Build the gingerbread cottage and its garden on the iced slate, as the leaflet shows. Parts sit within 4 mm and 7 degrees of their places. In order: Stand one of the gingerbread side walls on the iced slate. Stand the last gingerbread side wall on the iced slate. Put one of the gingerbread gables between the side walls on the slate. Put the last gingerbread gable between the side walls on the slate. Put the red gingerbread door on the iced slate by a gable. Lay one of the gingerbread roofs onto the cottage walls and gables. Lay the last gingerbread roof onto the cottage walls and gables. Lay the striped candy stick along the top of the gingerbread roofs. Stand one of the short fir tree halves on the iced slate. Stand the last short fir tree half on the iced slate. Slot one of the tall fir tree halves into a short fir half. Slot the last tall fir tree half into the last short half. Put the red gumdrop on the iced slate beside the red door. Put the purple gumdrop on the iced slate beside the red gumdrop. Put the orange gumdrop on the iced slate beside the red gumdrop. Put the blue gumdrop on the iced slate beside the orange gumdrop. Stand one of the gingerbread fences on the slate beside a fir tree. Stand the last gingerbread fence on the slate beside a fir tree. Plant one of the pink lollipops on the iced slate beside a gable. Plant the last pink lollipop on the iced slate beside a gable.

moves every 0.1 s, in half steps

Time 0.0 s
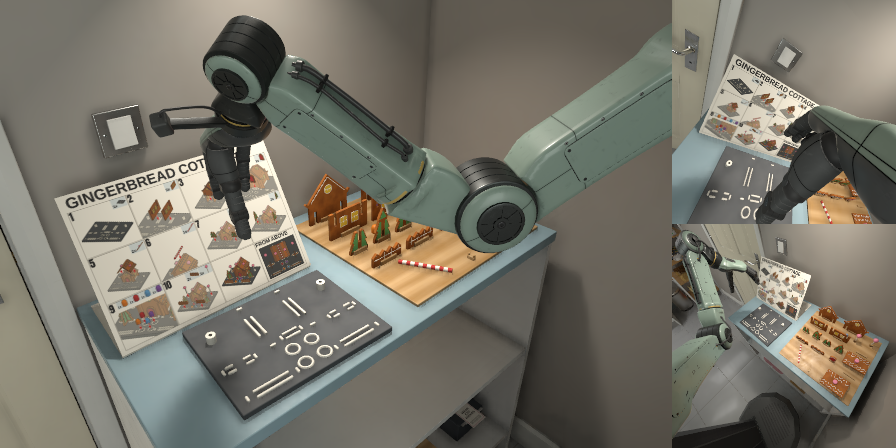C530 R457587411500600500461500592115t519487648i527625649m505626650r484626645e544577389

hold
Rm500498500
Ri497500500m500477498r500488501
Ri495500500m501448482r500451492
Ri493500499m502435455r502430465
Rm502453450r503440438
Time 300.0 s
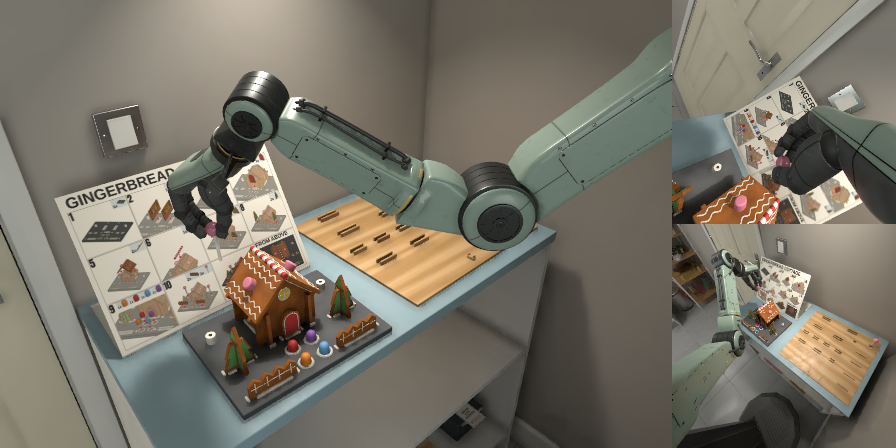C530 R443605423504598521409495540015t519539648i531572650m508575650r487551568e549583399

R463566444499494501500
R474578461500494503500
R485580478
R493574490
R497558497
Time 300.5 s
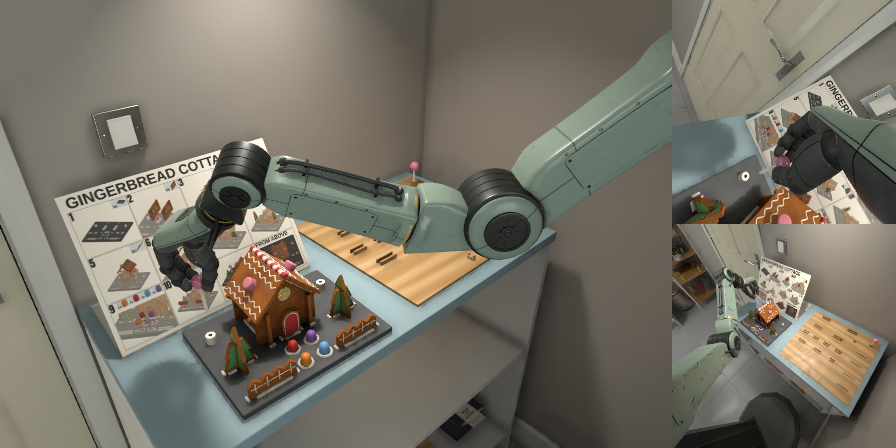C530 R437624415502598521407494537015t519539648i531572650m508575650r487551568e550584395

R500542500
R501522501
hold
hold
hold
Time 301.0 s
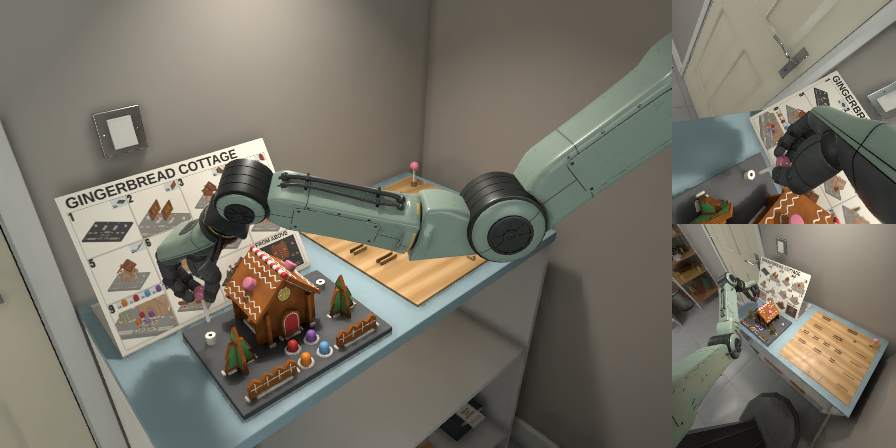C530 R437628415502598521407493537015t519539648i531572650m508575650r487551568e551585395

R501506501500500503500
R501512501501500504500
R503516500503500506500
R501514499503500506500
R503516500501500504500
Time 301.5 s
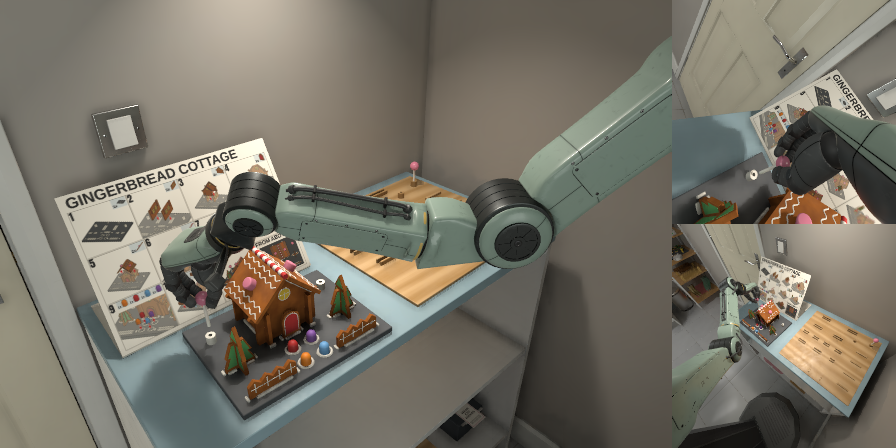C530 R437632415498597523408489537015t519539648i531572650m508575650r487551568e553588394

R501514501501500504500
R501516501m500491496
R500514500
R501512499
R501508499
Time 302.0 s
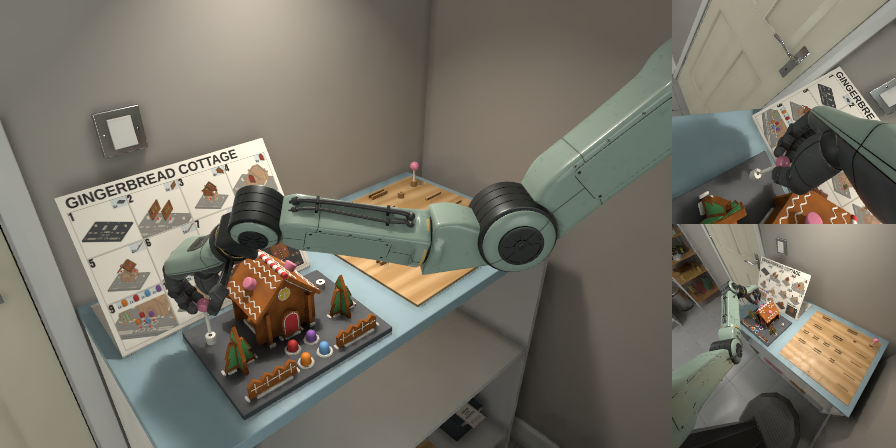C530 R437636415496597523408488537015t519539648i531572650m508575650r487551568e555589394

R500504500
R500502500
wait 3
R500500500
R500502500
R500504500
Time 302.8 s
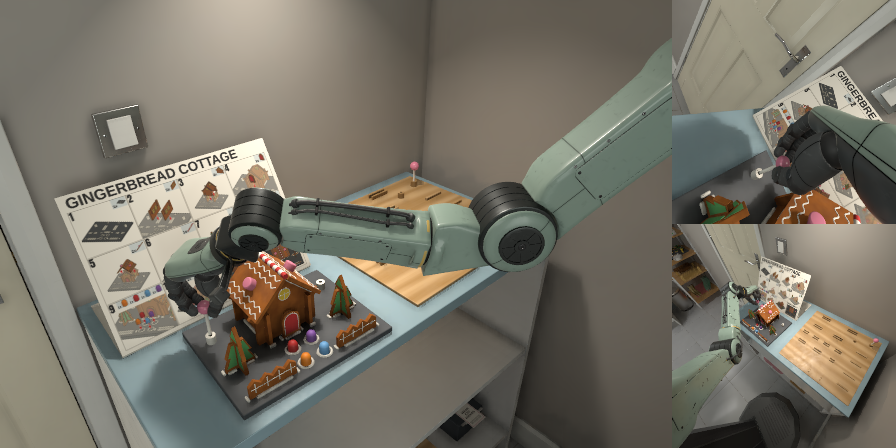C530 R437636415496597523408488537015t519539648i531572650m508575650r487551568e555589394

R500504500
R501506501
hold
R501508501
hold
R500500500
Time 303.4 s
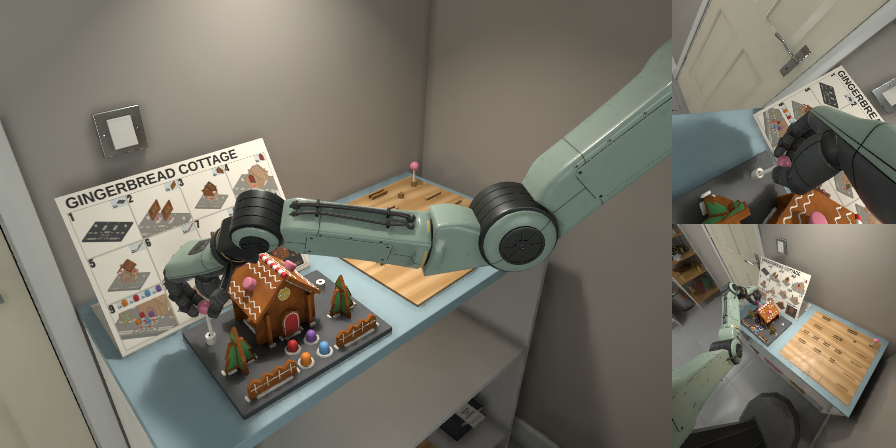C530 R437637415496597523408487537014t519540648i531570649m508574649r487551568e555589394

hold
hold
hold
hold
hold
